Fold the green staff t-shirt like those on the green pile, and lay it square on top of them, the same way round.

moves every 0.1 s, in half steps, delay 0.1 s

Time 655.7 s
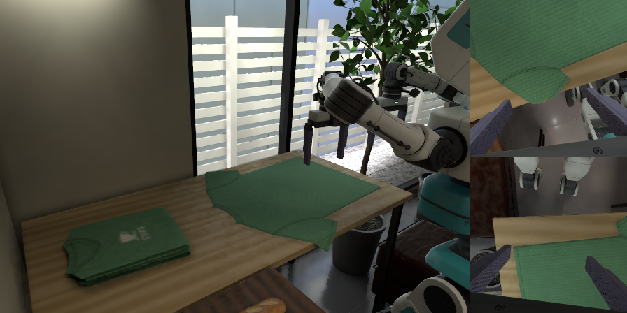C521 R643602550500600500409500459128e712554574 L575605508500600500591500541128e564538434

hold
E510494
E535479
E568460
E596444
E608438
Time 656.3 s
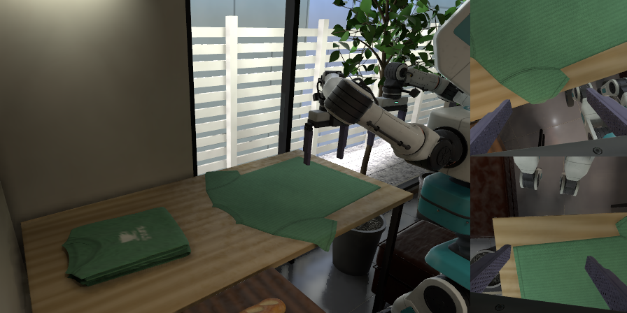C521 R643602550500600500409500459128e712554574 L575605508500600500591500541128e564538434

E600443
E573458
hold
hold
hold
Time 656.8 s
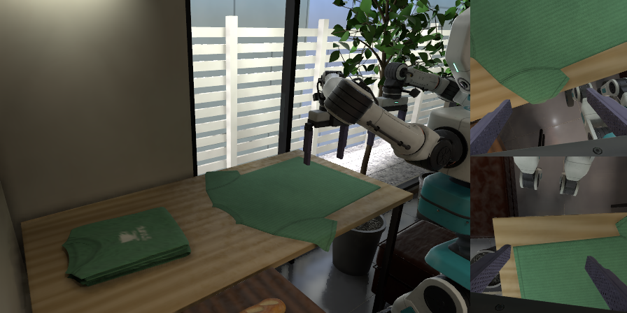C521 R644602550500600500409500459128e712554574 L575605508500600500591500541128e564538434

hold
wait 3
E492502
E469509
E437518
E404527
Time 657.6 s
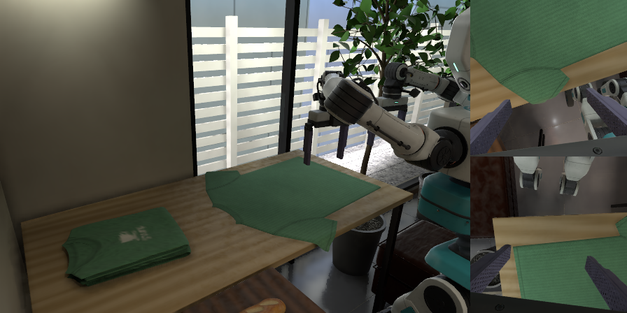C521 R643602550500600500409500459128e712554574 L575605508500600500591500541128e564538434

E381533
E371536
E378534
E400528
E435518
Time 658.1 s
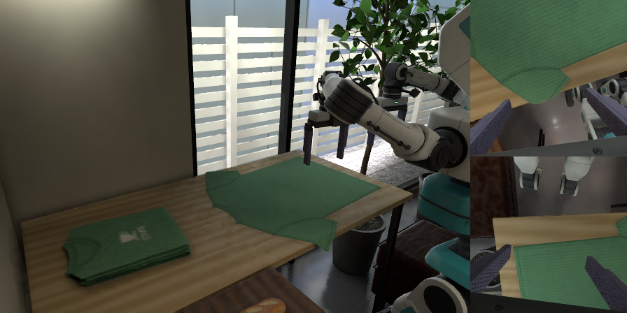C521 R643602550500600500409500459128e712554574 L575605508500600500591500541128e564538434

hold
hold
hold
hold
hold
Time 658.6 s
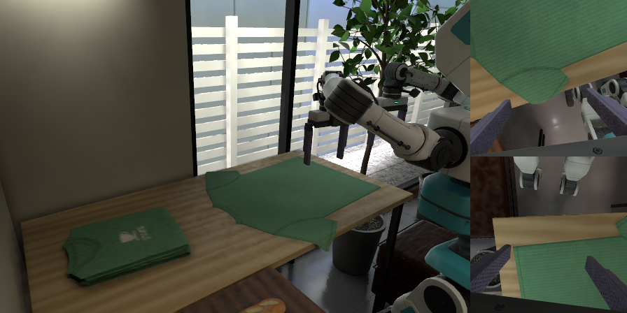C521 R643602550500600500409500459128e712554574 L575605508500600500591500541128e564538434

hold
R500500500500504500500 L500502500
R501502501500508500500e506486497 L500504497500500500497
R501502504500514500500e511472495 L499508496500498500500
R501502504500518500495e513470493 L500508494501498501494
R501502504500522500500 L500510494501498501500
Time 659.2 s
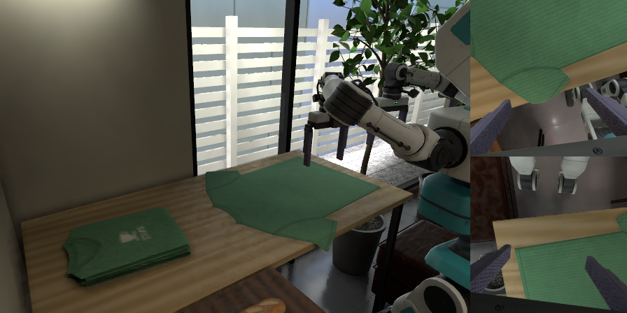C521 R644602551500600500406500467128e713551574 L575606507500600500591500542128e563539433

R503504506500526500492 L500514494500498500494
R503504509500530500500 L499516493500496500500
R503504509500532500495 L500516492501496501496
R503504509500534500500 L500516492
R504504507500532500497 L499516490503498500496
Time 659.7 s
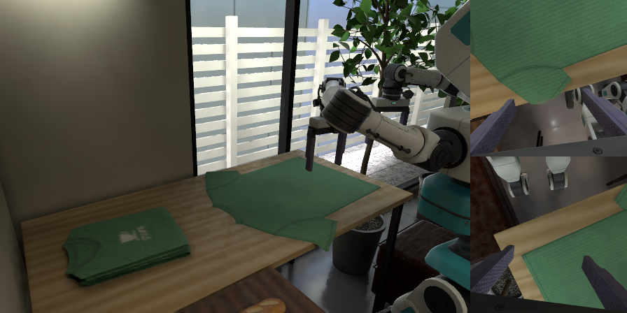C521 R644603553500600500400500494117e715548573 L575610505499600501590500544114e562543431

R504504507500532500500 L499516490503496500500
R503504506500532500497 L499516490500496500497
R501504507500532500500 L500516492499496501500
R503506509500532500497 L500516492501496501496
R504506507500534500500 L499516490
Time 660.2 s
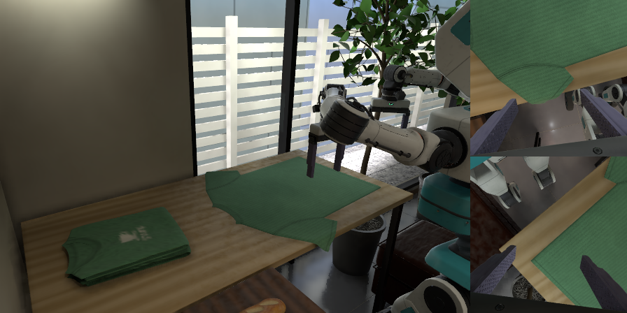C521 R645604555500600500403500525108e717548574 L575614503498600502588500547103e561549428

R503504506500534500497 L500516492501498501496
R503504509500532500500e507490499 L499516493501496501500
R503504509500532500497 L500518492500496500497
R503504506501532501500 L499516490500496500500
R504504507501532501497 L499516490501496501496
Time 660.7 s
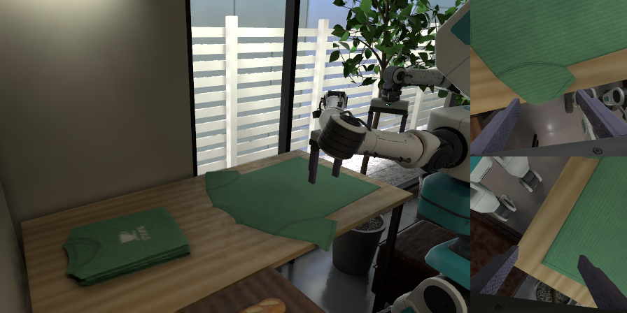C521 R646606557500600500416500555102e718546574 L575619501498600504587500550096e559557425

R503504509500532500500 L500516492
R503504509500532500496 L500516492500498500496e503508489
R503504509500532500500 L500516492500496500500e506498489
R504504507500532500500 L499516490501496501497e512484483
R504504507500534500500 L499516490
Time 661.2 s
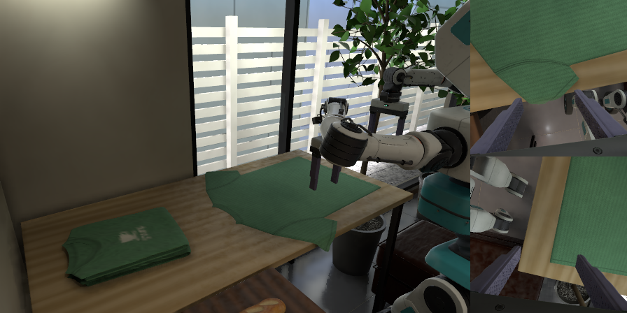C521 R647607559500600500437500578095e720545574 L574623498497600505585500553085e560560422

R503506506500534500494 L499516490501498501496
R501506507500532500500 L500516492501496501500
R503504509500532500497 L500516492501496501496
R503504509500532500500 L500516492
R504504507500532500497 L497516491500496500497
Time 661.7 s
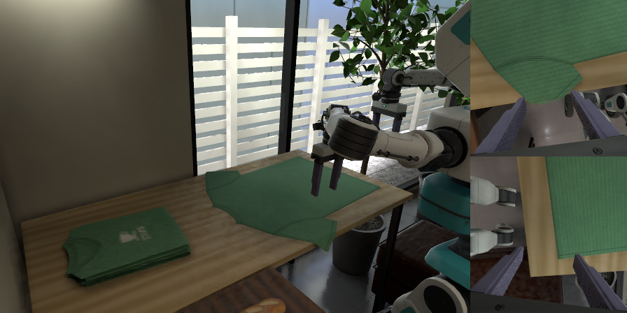C521 R648608561500600500465500594086e721544574 L574628496496600506584500555077e563555418

R504504507500532500500 L499516493503496500500
R501504507500532500500 L500514492503496500497
R501504507500528500500 L500512492
R503504506500524500497 L499512493
R501502504500518500500 L499510496501498501500
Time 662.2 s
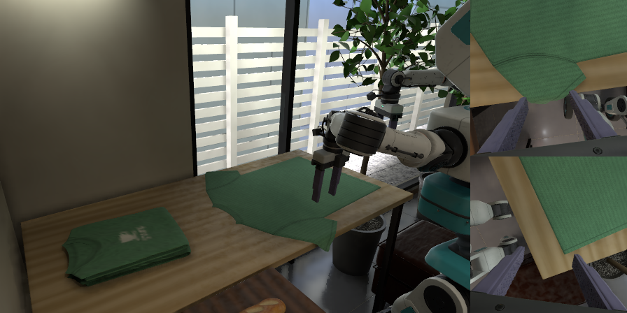C521 R648609563500600500494500600080e722543574 L574632493496600507582500557071e566551416

R501502501500512500500e503492497 L500506497
hold
R500500500
hold
hold
R500510503503504503500 L499506499
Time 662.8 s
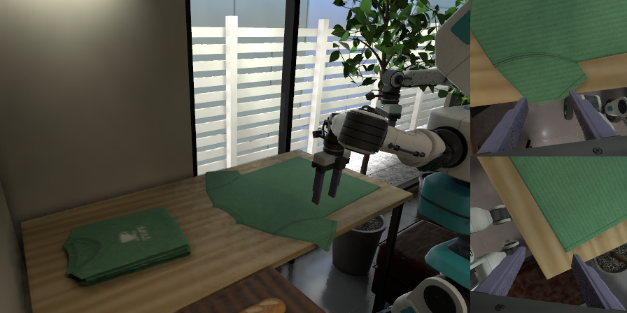C521 R649610563500600500501500600080e723542573 L574633493495600507581500558071e567550415

R501520504503510506495 L500512497499500499496
R503532509503516509500 L501518496
R504540513505518511492 L500522494497498500494
R504542513507520513500 L500524494497498500500
R503542511505520511496 L501524496499498499497
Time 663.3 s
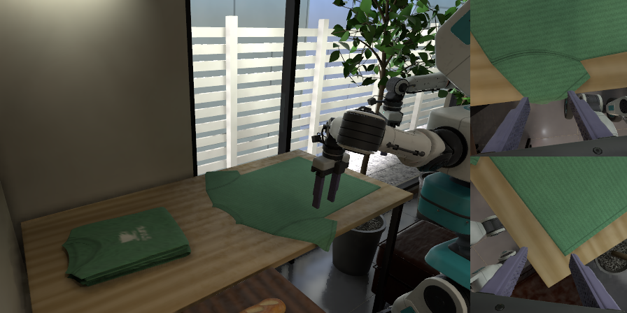C521 R649617565493600504514497599072e727544575 L574638492495600506581500559065e566551416

R503542511505520511500 L500524494499498499500
R504542513505520511497 L500524494
R504542513507520513500 L500524494499500499500
R504544513507520513497 L502524493499500499495
R504542513505520511500 L500524494499498499500
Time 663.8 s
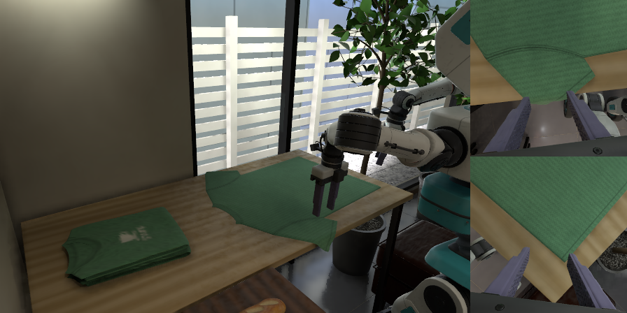C521 R650629569483598512534494594062e733548577 L574644490497600504580500560057e565552417

R504540513505520511496e508508503 L501524496
R504542513505520511500e504508501 L500524494497498500500
R504542513505520511497 L500524494499498499495
R505542514505520511500 L500524494499500499500
R505540514507520513497 L500524494497500500500
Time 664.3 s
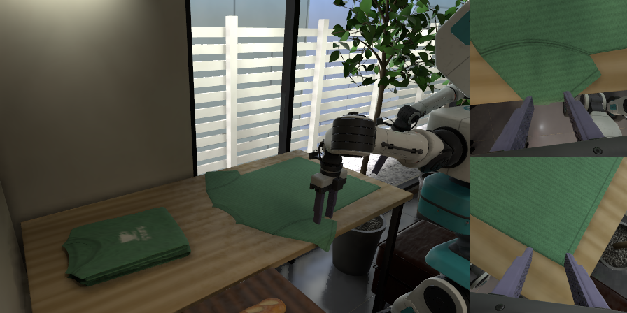C521 R651641572476595521552494585055e735552578 L574651489498600503579500561052e563554419

R504542513507520513500 L499524496499498499500
R504542513505520511497 L500524494499498499495
R505540511505520511500 L501522496499498499500
R505538511505520511500 L501522496
R504534510504518510500e497526506 L500520494497500500500
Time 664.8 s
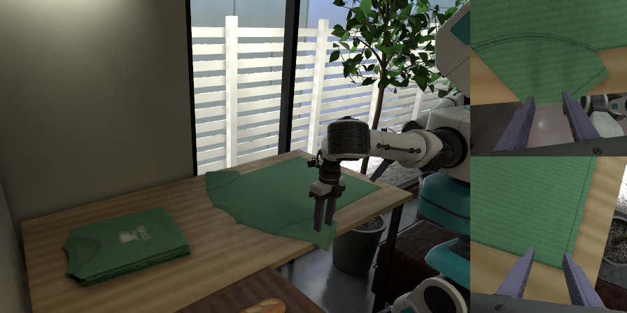C521 R653653576471590532568497573049e736560581 L574658488499600501579500562047e561557420

R504530510504514507496 L500516494
R503524509504512507500 L500514497499500499500
R503520506503510506500 L500512497499498499497
R503516506501508504500 L500508500
R501512504503506503500 L500506500
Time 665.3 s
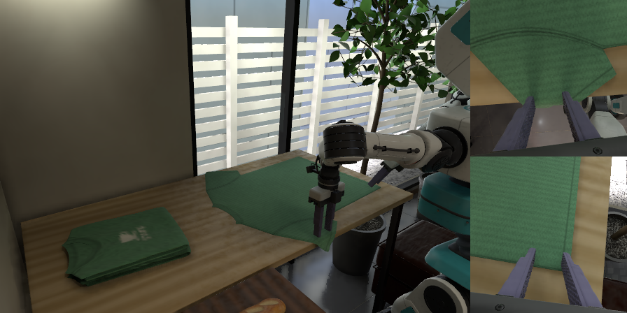C521 R653660578469587538577500564045e735567582 L574662486500600499578500562047e560559422

hold
hold
R500500500
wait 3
L500506500
L500512500
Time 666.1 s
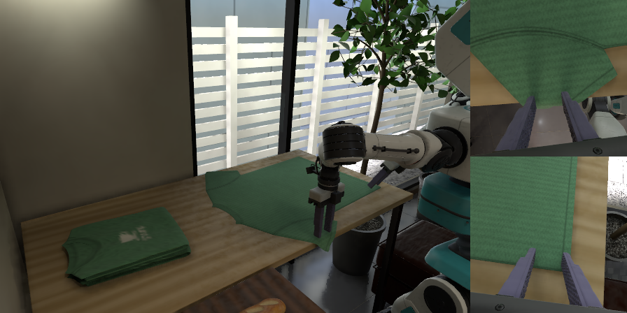C521 R654661579469586539578500562045e735569582 L574663486500600499578500562044e560560422

L500516500
L500516500
L499512499
L499508499
hold
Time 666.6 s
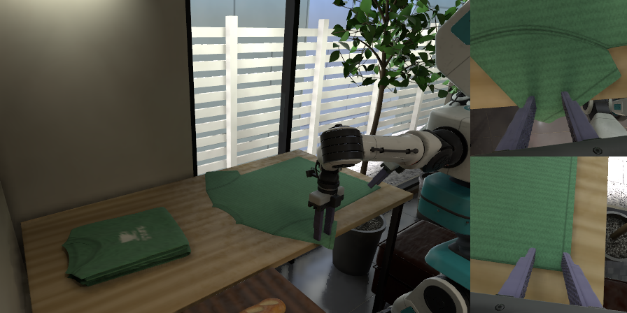C521 R654661579469586539578500562045e735569582 L575666486500600500578500562044e559562423

hold
hold
L499506499
hold
L499504499
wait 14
L499506499500500500490
L499506499500500500490
L499506499500500500490
hold
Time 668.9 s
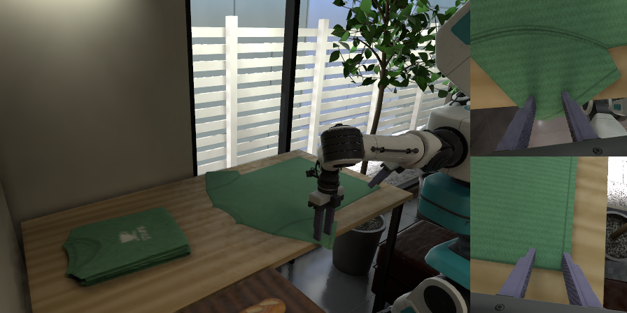C521 R654661579469586539578500562045e735569582 L574666486500600500578500562037e559562423

L501504499500500500503
hold
L501506499499500499497
hold
hold
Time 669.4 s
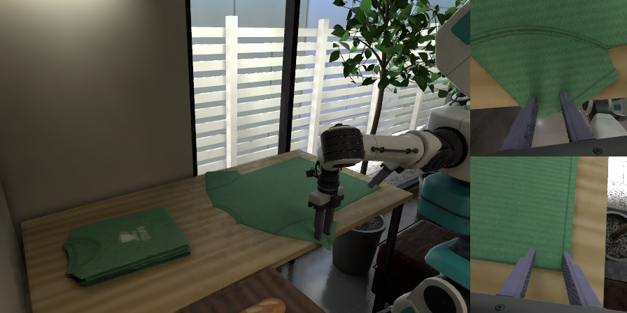C521 R654661579469586539578500562045e735569582 L575666486500600500578500562037e559562423

hold
hold
hold
L500506497500500500491
hold
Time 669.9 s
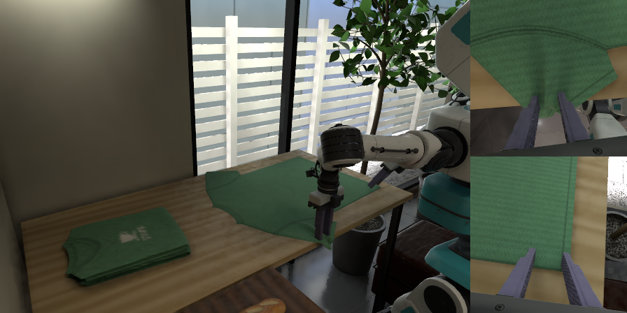C521 R654661579469586539578500562045e735569582 L575666487500600500578500562024e559562423

L500506497499500499503
hold
L500506497500500500496
hold
L500506497497500500496
